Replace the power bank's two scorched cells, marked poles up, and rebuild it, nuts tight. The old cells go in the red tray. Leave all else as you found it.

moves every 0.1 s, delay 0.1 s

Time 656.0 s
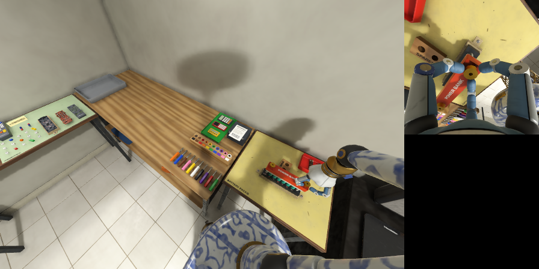C552 R615656301500600500448500415030t500477632i520511633m480511632e591545239

R500500500500504500500t500505500i495498500m504498500
R500500500500504500500t500498500i500500499m504498500
R500500500500506500500t500500499i498499498m501500499
R500500499500512500500t500503498i495497497m504498498
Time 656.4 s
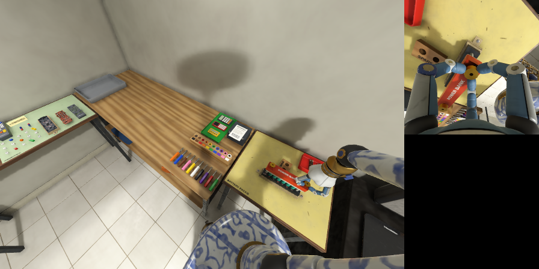C552 R615656301500600500443500418024t500479633i517510633m484509633e591545239

R500500500500529500500t500506496i491495495m506496495
R500500500500546500500m507495495
R500500500501556500500t500506497
R500499500501558500500t500506497i492495495m507494495
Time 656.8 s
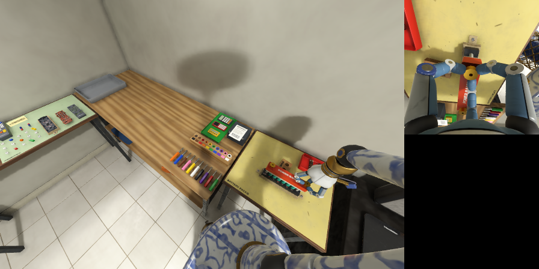C552 R615656301500600500411500455021t500480632i515509632m485509632e588544242

R500499500500557500500
R500499500500557500500
R501499500500558500500
R501499499500558500500
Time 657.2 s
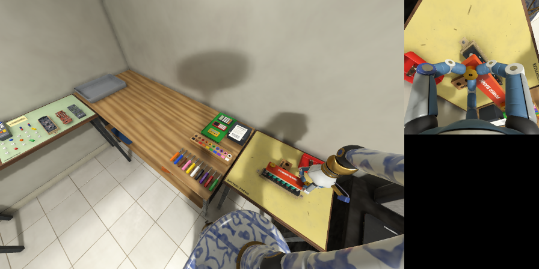C552 R614656301500600500407500536021t500480632i515508632m485509632e583542246

R500499499500558500500
R500499499500558500500
R500500500500558500500
R500500500500558500500
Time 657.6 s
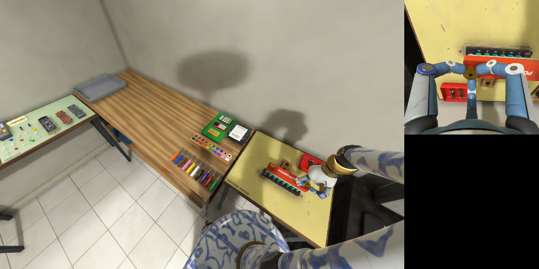C552 R615656301500600500465500593021t500480632i515508632m485509632e579541249

R500500500501557500500
R500500499501557500500
R500499499500557500500i493496496m507493495
R500500500500558500500
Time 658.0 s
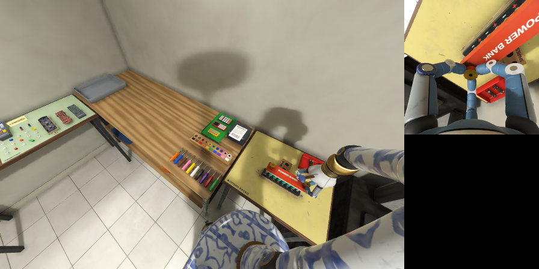C552 R615656301500600500545500589021t500480632i515508632m485509632e576541252

R500500500500558500500
R499500500500557500500
R499500500500558500500
R499500500501558500500
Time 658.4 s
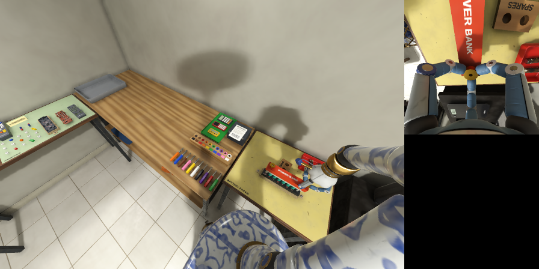C552 R615656301500600500597500526021t500480632i515509632m484509632e573541255

R499500500501558500500
R499500500500558500500
R499500500500557500500
R499500500500557500500t500506497m507492495
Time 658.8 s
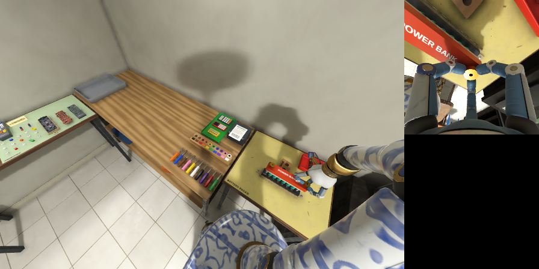C552 R615656301500600500589500455021t500480632i515509632m484509632e571541258

R499499500500558500500e495500504
R499499500500558500500
R499500500500558499500
R499500501500553499500
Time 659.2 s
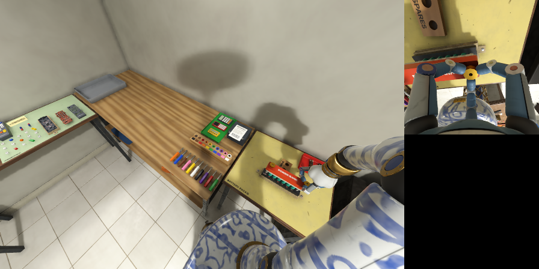C552 R615656301500600500526500403021t500480632i515509632m484508632e568541260

R500500501500534500500
R500500500500514500500
hold
R500499500
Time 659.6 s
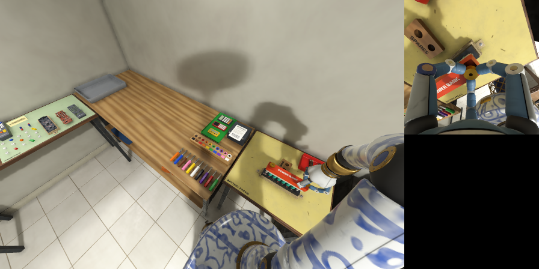C552 R615657301500600500474500403021t500480632i515508632m484508632e566541262

Rt500505497i494497497m505495496
R500500500500501500500t500502499i498499499m502498499
Rt500499500i501500500m499500500
R500500500500494500500t500499500i501501500m499500500
R500500500500482500500t500498500i501501500m498500500
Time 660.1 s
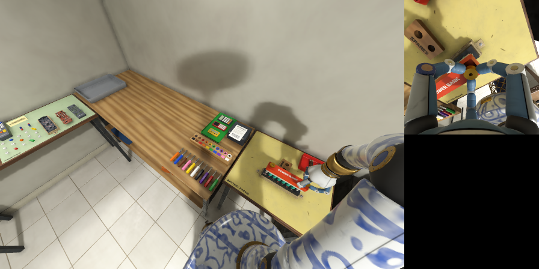C552 R615656301500600500474500404022t500479632i516509633m484509632e566541262

R500500500500465500500t500498500i502501500m498501500
R500500500499451500500t500497500i503501500m498502500
R500499500499444500500t500499500
R500499500500442500500i502501500m498502500
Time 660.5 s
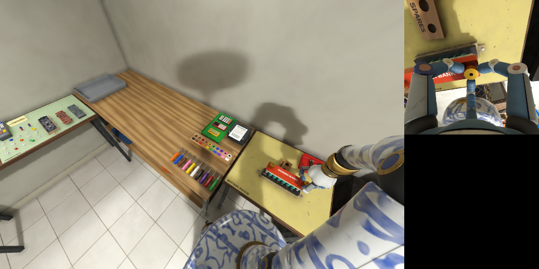C552 R615657301500600500529500404028t500476632i519510633m481510632e568541260

R500500500500442501500
R500500500500442500500
R500500500500443500500i500501500
R500499499499443500500
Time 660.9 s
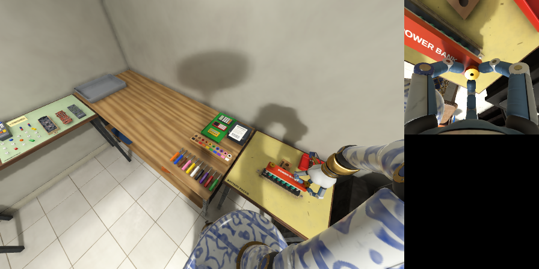C552 R615656301500600500586500449031t500476633i520511633m480511632e570541258

R500500500499442500500
R500500500500442500500
R500500500500443501500
R500499500500442500500
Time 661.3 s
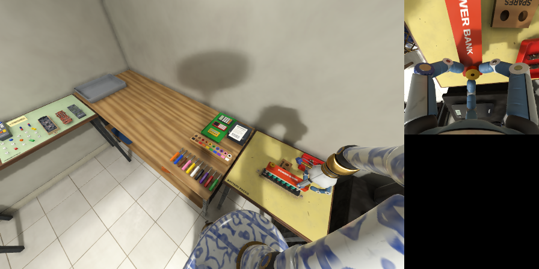C552 R615656301501600500596500529031t500476633i520512633m480511632e573541255

R500500500499442500500
R500500500499442500500
R500500500500443500500e510501491
R500499500500443500500
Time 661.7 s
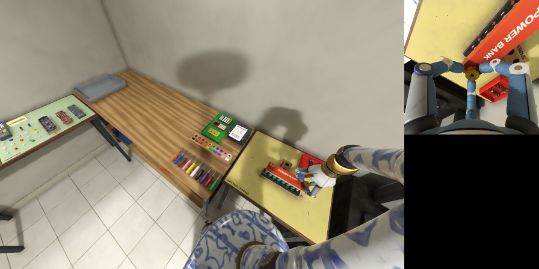C552 R615656301500600500542500591031t500476633i520512633m480511632e576541253

R500499499500443500500
R500500500499442500500
R500500500499442500500
R500500500500442500500
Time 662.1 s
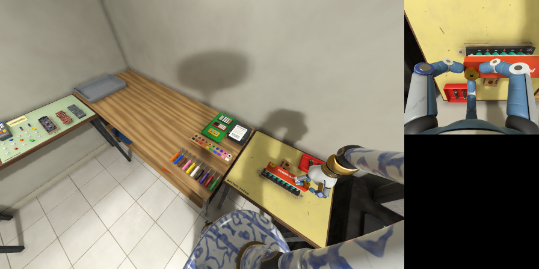C552 R615656301500600500452500588031t500476633i520512633m480511632e579541249

R500500500500443500500
R500500500500443500500
R500499500500442500500
R500500500500442500500
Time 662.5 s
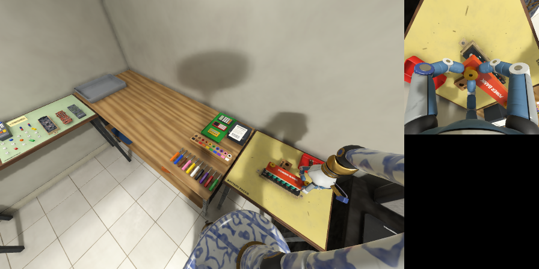C552 R615656301500600500406500533031t500476633i520512633m480511632e583542246

R500500500499443500500
R500500500500443500500
R500500500500443500500
R499500499500446500500e516508486
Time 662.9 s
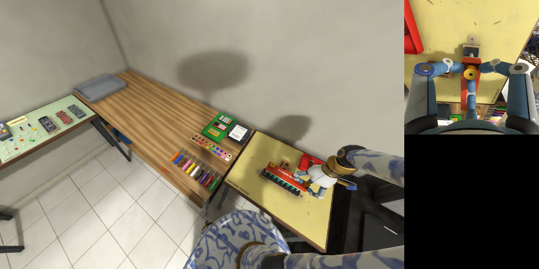C552 R615656301500600500418500443031t500476633i520512633m480511632e587544242

R500500500500465500500
hold
R500499500500498500500
hold
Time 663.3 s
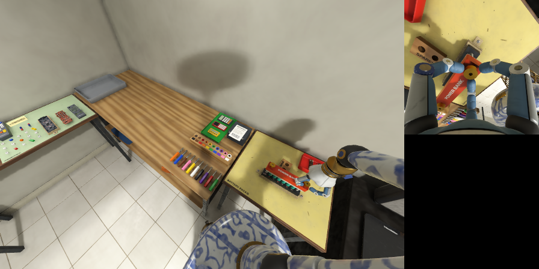C552 R615656301500600500448500415031t500476633i520512633m480511632e592546239

hold
R500500500500502500500t500503500i497498500m503499500
R499500500500504500500t500505500i495497500m504498500
R499500500500504500500t500505500m504498500
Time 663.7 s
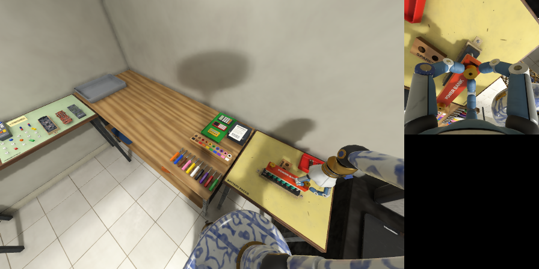C552 R615656301500600500447500415028t500478633i519511633m481511633e591546239

R500500500500504500500t500499500i495497500m504498500
R500500500500506500500i500500499m504498500
R500500500500512500500t500500499i499499499m501500500
R500500500500529500500t500507497i491495494m507496495
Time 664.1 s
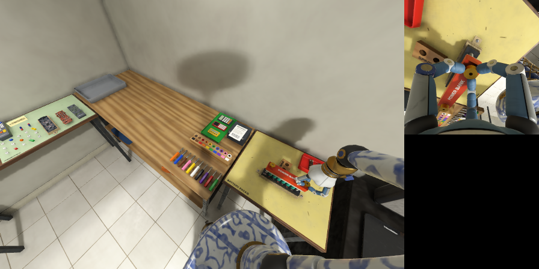C552 R614656301500600500440500420024t500478633i517509633m484509633e591545239

R500500500500547500500t500511494i485492490m512493490
R500500500500555500500t500512493i485492489m514491489
R500499500500557500500t500512493i484491488m515490488
R501499500500558500500t500513492i483491487m516488487
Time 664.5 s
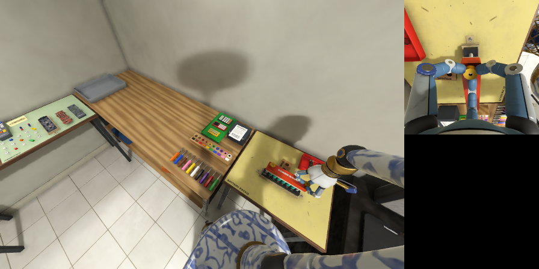C552 R614656301500600500407500464020t500480632i515508632m485510632e587544242

R501499500500558500500t500514492i482490486m517488486
R501499500500558500500
R500499500500558500500t500514491
R500499499500558500500
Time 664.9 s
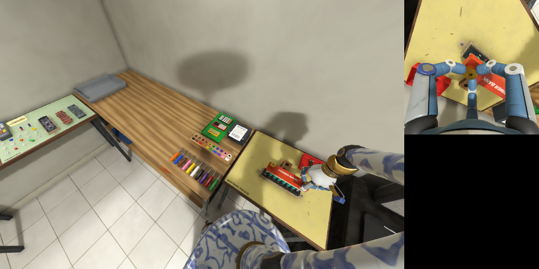C552 R615656301500600500416500555020t500480632i515508632m485510632e582542246

R500499499500557500500
R500500499500557500500
R500500499500558500500
R500500499500558500500
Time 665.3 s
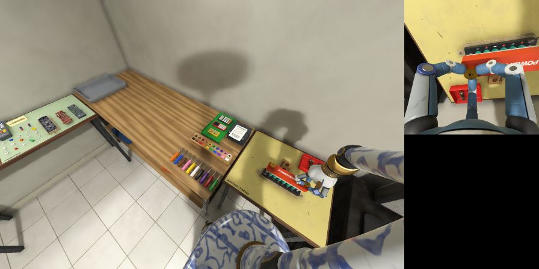C552 R615656301500600500485500599020t500480632i515508632m486510632e579541250

R500500499500557500500i481491486m516486486
R500500500500557500500
R500500500500558500500
R500500499500558500500
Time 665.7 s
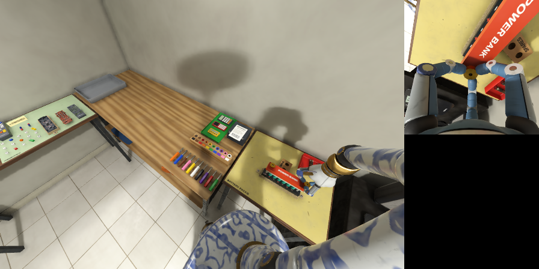C552 R615656301500600500554500584020t500480632i515508632m485510632e575541253

R499500499500555500500
R499500500500546500500
R499500500500536500500
R499500500500530500500e499499500
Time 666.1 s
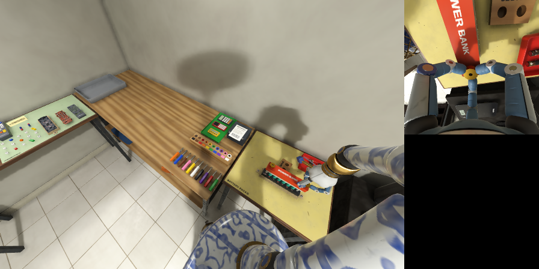C552 R615656301500600500599500516020t500481632i515508632m486511632e573541255

R499500500500527500500
R499500500500521500500i480494486m514483485
R499499500500514500500
R500500500500497500500
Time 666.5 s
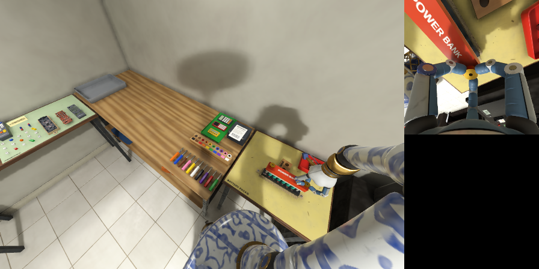C552 R615656301500600500599500484020t500481632i515507632m487512632e572541256

R500500500
hold
Ri480495486m515483485
hold
Rt500516488i477493482m519481480
R500500500500501500500t500520485i473490477m523479475
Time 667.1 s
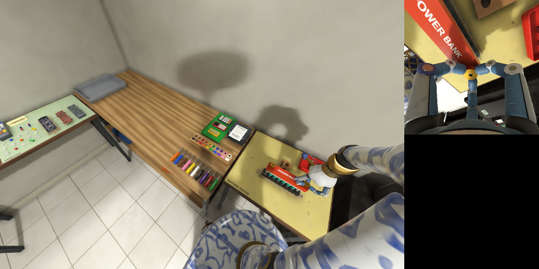C552 R615656301500600500599500487020t500481632i514508632m486511632e573541256

R500500500500503500500t500521484i473490475m524479473
R500500500500508500500i472490475m524478473
R500500499500513500500
R500500499500517500500
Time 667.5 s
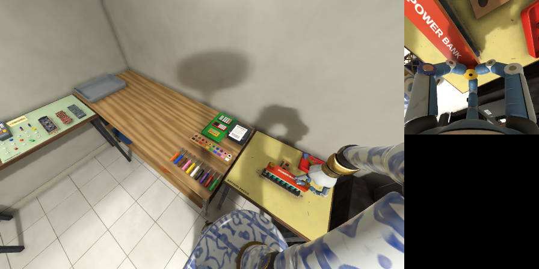C552 R615656301500600500598500479020t500481632i515507632m486512632e572541256

R499499500500519500500
R499500500500519500500
R500500500500518500500
R500500500500516500500i471491475m523477472
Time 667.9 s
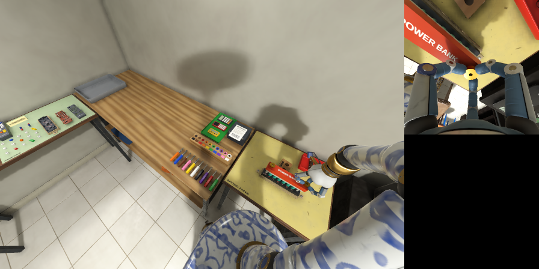C552 R615656301500600500589500455020t500481632i515507632m487512632e572541257

R500500500500514500500
R499499500500512499500
R499499500500509499500
R500500500501505500500i471492476m522476472
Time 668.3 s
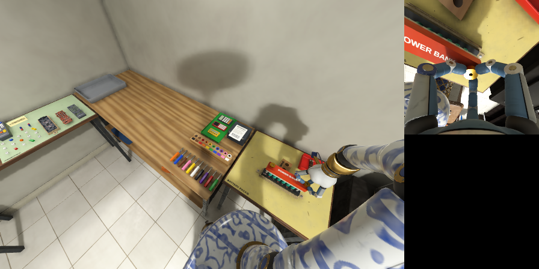C552 R615656301500600499580499440020t500481632i515507632m487512632e571541258

hold
hold
R500499500500507500500
R499499500500512500500
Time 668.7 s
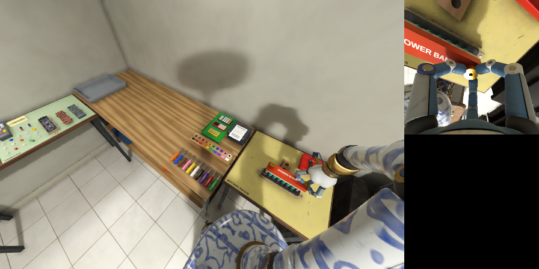C552 R615657301500600500579500438020t500481632i515507632m486512632e571541258

R499500500500514500500i471493476m522475471
R500500500500512500500
R500499500500508500500
hold
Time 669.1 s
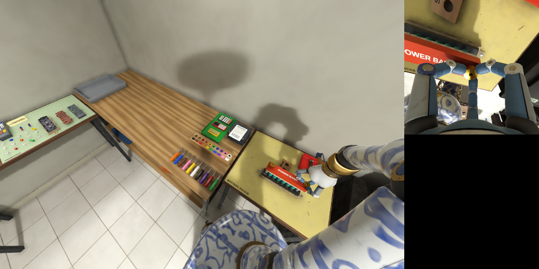C552 R615657301500600500568500427020t500481632i515507632m487512632e570541258

Ri470494476
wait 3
R500500500t500511493i484494490m515486487
R500501500t500500501i499500500m501500500
R499500500t500499500i501500500m499500500
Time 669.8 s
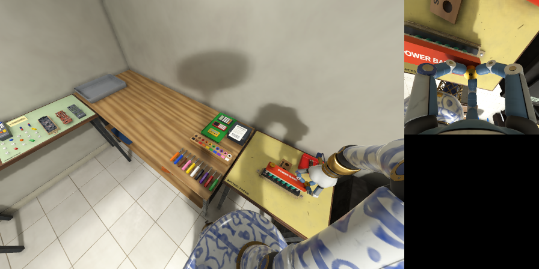C552 R615656301500600500566500425019t500481632i514508632m486510632e570541258

R500499500t500498500i501501500m498501500
R500493500t500498499i501501499
R500486500500499500500t500497499i501502499m498500499
R500481500500487500500t500493500i508505500m492503500
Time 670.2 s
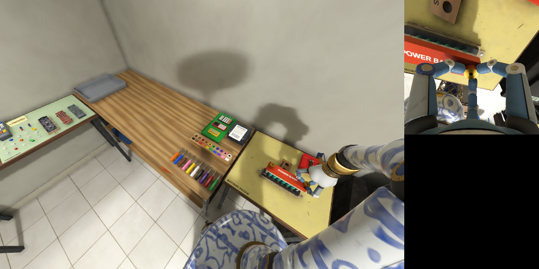C552 R615655301500600500566500425024t500479633i517509633m484512633e570541258

R500477500500473500500t500489502i512507502m488505502
R500472500500462500500t500488506i515509508m485507508
R500468500499455500500t500485513i514508513m485508513
R499467499499452500500i510506510
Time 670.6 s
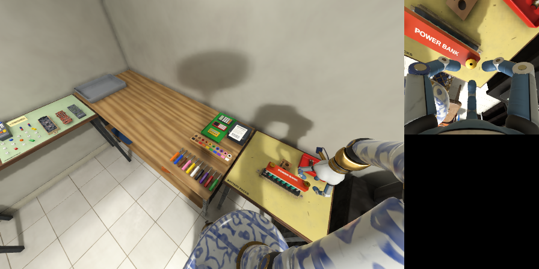C552 R615646301500600500587500451047t500468635i527516635m473516635e567538253

R499468498499452500500t500494506
R496473495500451500500
R493478491500451501500
R488484486499451501500
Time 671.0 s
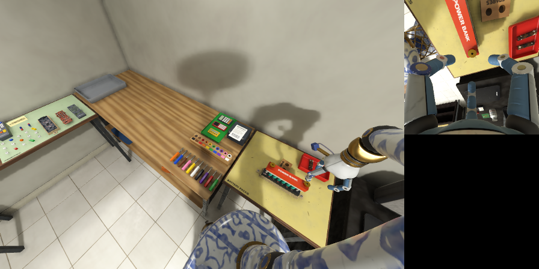C552 R615634300501600500600499510070t500458646i537522645m463522646e563536246

R484489482499451500500
R482494479499452500500
R480497477499453500500
R482500479499459501500
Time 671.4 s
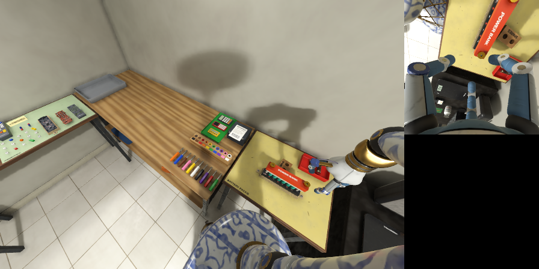C552 R609628294501600500569499573070t500457645i538522645m463522646e556533239

R485500482499467501500
R490500488500478500500
R493500493500486500500
R497500497
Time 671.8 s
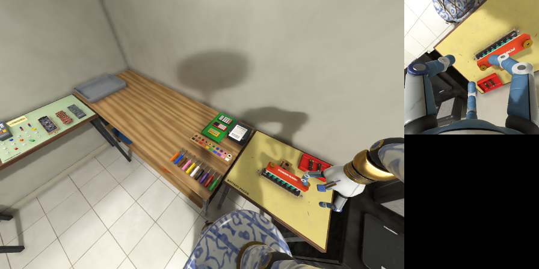C552 R602628285500600500521500598070t500457645i538522645m463522646e549533232

R500500499499498501500
hold
R500500500500500500500
hold
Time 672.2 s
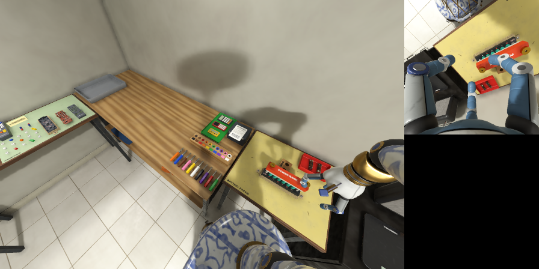C552 R601628284500600500512500599070t500457645i538522645m463522646e548533232

hold
hold
hold
hold
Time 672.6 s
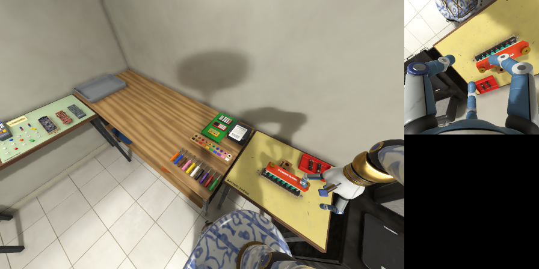C552 R601628284500600500512500599070t500457645i538522645m463522646e548533231

hold
hold
hold
hold
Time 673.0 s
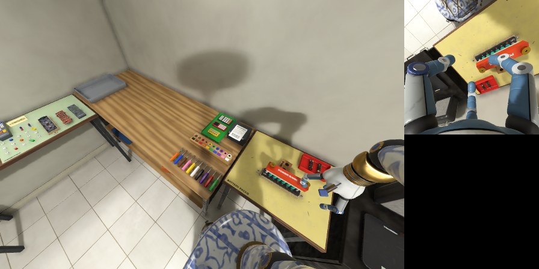C552 R601628284500600500512500599070t500457645i538522645m463522646e548533231

done
